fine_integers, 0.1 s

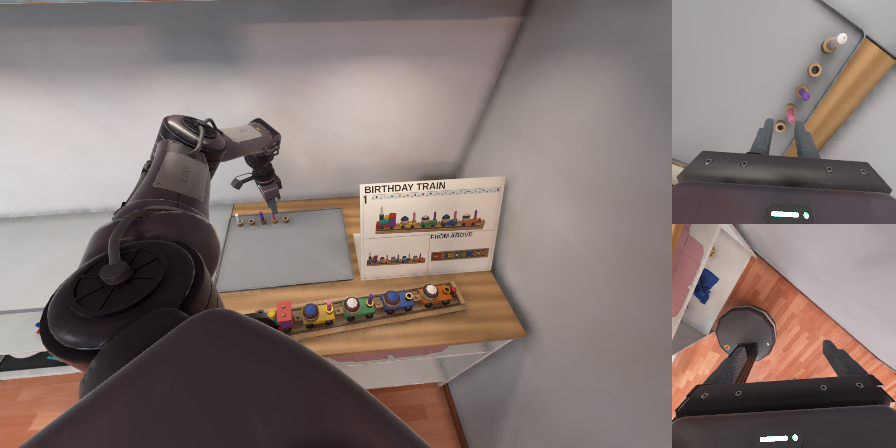R 264 -360 272, 0 0 -100, 0 -100 0, 110. L 436 652 90, 0 -1 -100, 31 95 -1, 30. Base. Head 42 48. Camera 112 55 720, 49 45 -75, 67 -74 0
26423,-35951,27179,-31406,-19,60,11000,43620,65192,8994,-4878,-31010,193,3018,0,0,0,7401,8377

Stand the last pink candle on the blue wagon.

26390,-35993,27237,-31398,-14,63,11000,43873,66386,8164,-5907,-30809,25,3018,4,-7,-3,7393,8378
